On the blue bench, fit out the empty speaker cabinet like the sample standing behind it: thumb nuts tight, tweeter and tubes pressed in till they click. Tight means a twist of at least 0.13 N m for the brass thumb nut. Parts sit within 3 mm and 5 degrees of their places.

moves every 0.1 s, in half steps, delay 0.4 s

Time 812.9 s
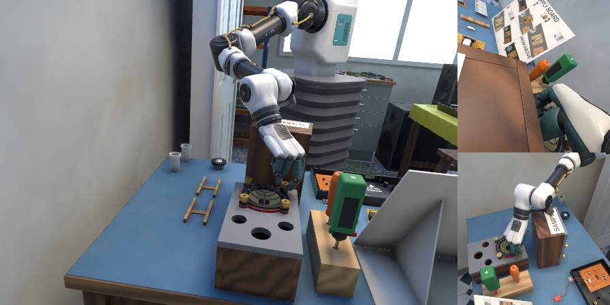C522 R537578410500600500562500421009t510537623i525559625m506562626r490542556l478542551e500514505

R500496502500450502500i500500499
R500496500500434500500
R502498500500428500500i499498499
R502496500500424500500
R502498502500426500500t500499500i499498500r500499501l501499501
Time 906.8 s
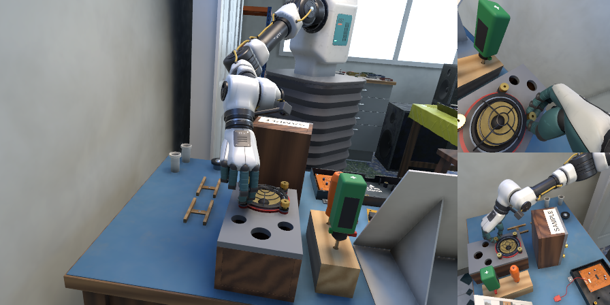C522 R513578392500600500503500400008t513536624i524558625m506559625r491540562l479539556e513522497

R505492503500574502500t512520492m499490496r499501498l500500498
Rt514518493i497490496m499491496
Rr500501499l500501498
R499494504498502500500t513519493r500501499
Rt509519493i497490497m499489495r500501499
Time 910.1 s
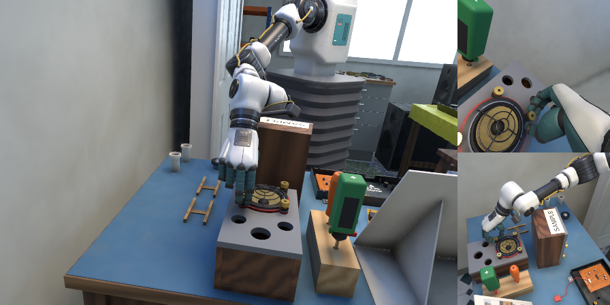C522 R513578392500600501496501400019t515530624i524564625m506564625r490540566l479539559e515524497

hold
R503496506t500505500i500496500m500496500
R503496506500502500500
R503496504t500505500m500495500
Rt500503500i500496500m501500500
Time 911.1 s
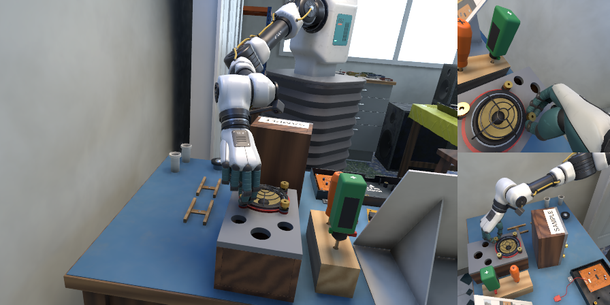C522 R513578392500600500522500402012t515534625i524560625m507561626r490540566l479539559e514521495

R502494502500580500500t506527487i497487495m499485493l501501498
R502494502500590500500t507527488i497489496r500500497l501501498
R502494502498604500500t510525489r500500497l500500498
R504494501500606500500t511523490m500488494l500500498
R504494501500574502500t511522491i497490496m500489495r500501497l500500498
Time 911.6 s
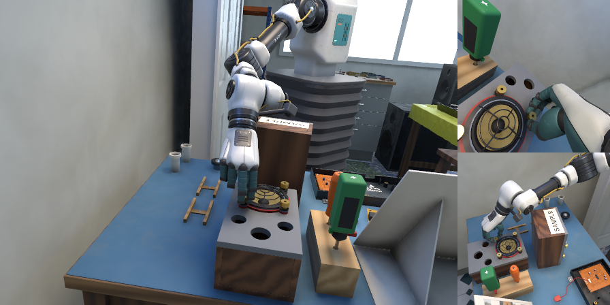C522 R513578392500600501490501400007t511537623i525558624m506561625r490540562l479540556e514524498

R502494502500534502500t511520492i497492496m499490495l500501498
R501494504500508502500t512518493i498494497m499488495
Rr500501499l500501499
Rt514519493i498493498m500487494l500501499
Ri498492497m500486494
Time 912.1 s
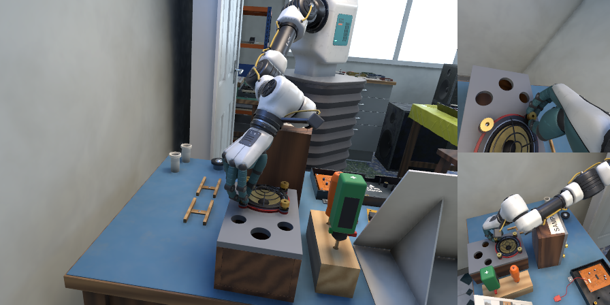C522 R514578392500600500428500431006t509538623i524557624m507561625r490541558l479540553e531531492

Rt506510497i499496498m500493497
R500496502t497499500i500501500m500502501r500499500l500499501
Rt497497500i500503500m499504501
R500496502500498500500t497495500i500505501m499506501
R501496504t499495500r500500501
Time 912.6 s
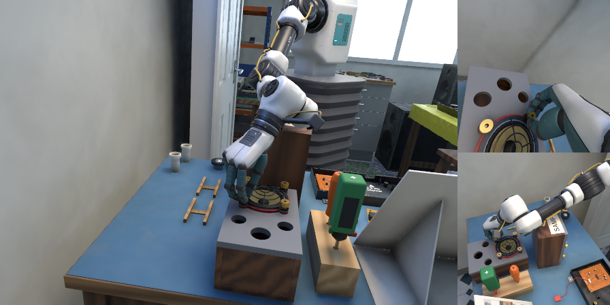C522 R514578392500600500427500432005t513538623i524557624m507560625r490542557l478542551e533531491

R499498504500498500500t502495500m500501499r500500504l501499503
R499498506500474500500t503496501i500502501r500499506l501499505
R499498504500436500500t504497501m501499500r500499506
R499498506500408500500t503497501r499500505l501499504
R499498506500398498500i499501500l501499503
R501498504500404498500
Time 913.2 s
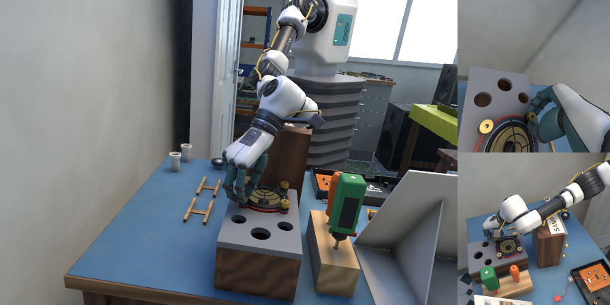C522 R513578392500600500427500431015t510533623i524561625m506565626r491541558l478541553e532531491

R502498502498414498500t500497501r500500501
R502496502498424500500
R502494502498438500500
R502492502498464500500
hold
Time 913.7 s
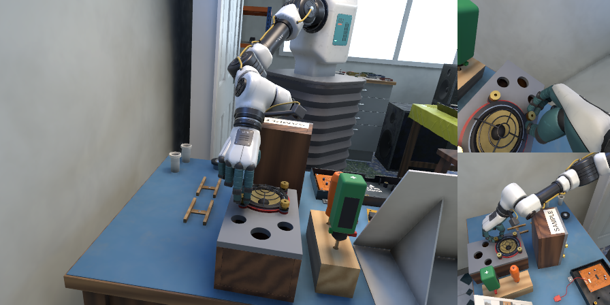C522 R513578393500600501484501401018t514531624i524564625m506564626r490540565l479539559e516525497

R501496504500498500500
R501496504
hold
Rt501505500i500495500m500495500
hold
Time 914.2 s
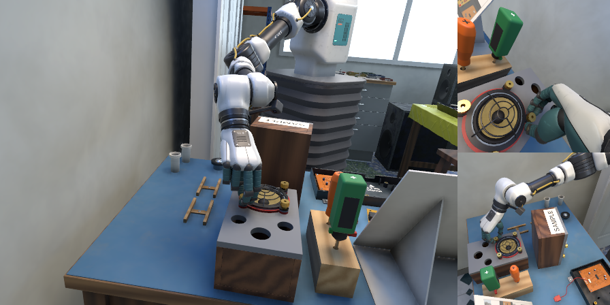C522 R513578392500600500525500403019t514529624i523564625m506564626r490540566l479539559e513520495

R503496506500502500500t500505500i500495500m500494500
Rt500502499i500499499m500498499
Rt501512496i499494498m499494497r500500499l500501499
R503496504500502500500t503522491i498489496m499489494r500500497l500500498
R503496504500504500500t504528488i498486495m499485493l501500497
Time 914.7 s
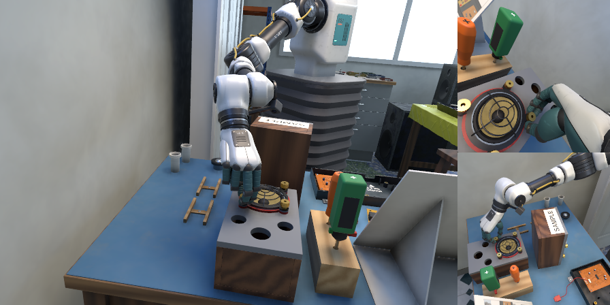C522 R513578392500600500525500403013t515533624i524561626m507561626r490540566l479539559e514520495

R503494504500522500500m499486493r500500497l501500497
R503494504500542500500t503521492i498490496m500489495r500500497
R505494503500564500500t503518493i498492497m500490495r500500497l500500498
R503494504500576500500r500500497l500500498
R503496504500584500500t506520493i498492497m499488495r500500497l500500498
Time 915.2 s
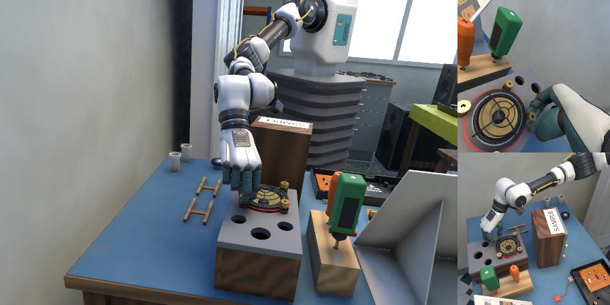C522 R513578392500600500524500403008t515536623i524558625m506559625r490540564l479539557e514520495

R502496502500598502500t509521492i498491497m499485494l500501498
R502496502500610502500t510523490i497490496m499483492r500501498l500501498
R505494503500584502500t511522491m499485493r500501498
R503494504500542502500t510520492i497491496m499487493l500501499
hold
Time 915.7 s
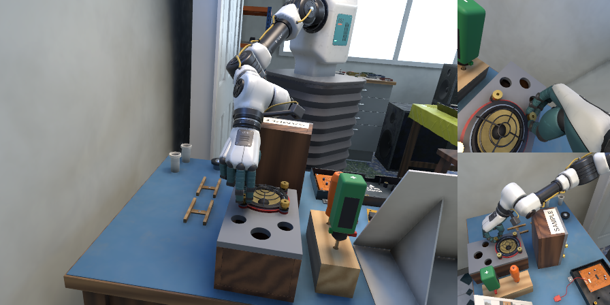C522 R514578392501600500475500403008t510536623i524557625m507562626r490540560l479539554e517527498

Ri499493498m500485493r500501499l500501499
hold
Rt504511496i499495498m500491496
Rt495500500i500501500m499500500r500499501
Rt494497500i500503500m499503500l500499501
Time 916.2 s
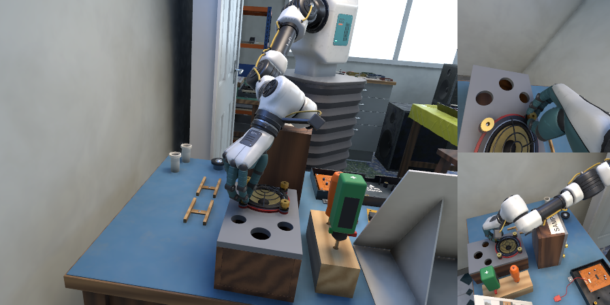C522 R514578392500600500429500430005t513538623i523556624m506560625r490541557l479541552e531531492

R501496504500498500500t495496500i500505500m499505500
hold
Rt500496500m500502500r500500501l500500502
R499498504500482500500r500500502l501500502
R497498505500446500500
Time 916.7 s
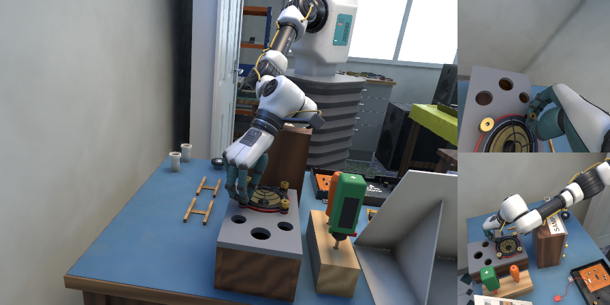C522 R514578392500600500429500430005t516538623i524556624m506560625r490541557l479541551e532531492

R497498505500414500500t500498501i499501500r500500502
R497498507500400498500t500498501i500502501r500500503l501499502
R499498504500404498500t500497501i500502501r499500504l501499504
R501496504498412498500t501497501i500502501r499500504
R502494502498420500500r500500502l500500502
